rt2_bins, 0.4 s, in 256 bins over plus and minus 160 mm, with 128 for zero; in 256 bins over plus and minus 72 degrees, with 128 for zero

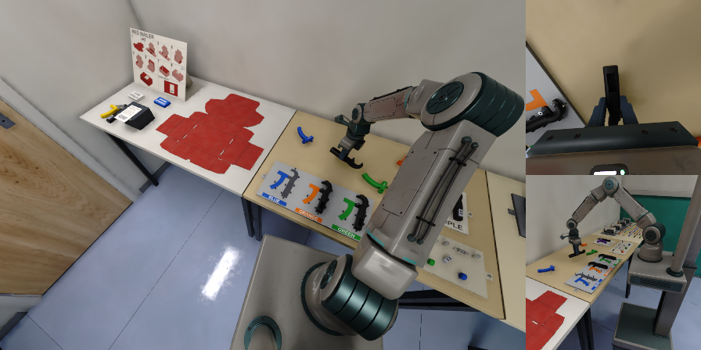R 614 -13 896, 0 -1 -100, 86 -52 1, 25. Base. Camera -9 170 1563, 53 16 -84, 29 -96 0

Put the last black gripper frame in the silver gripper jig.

0 77 183 128 129 128 197 255 128 128 128
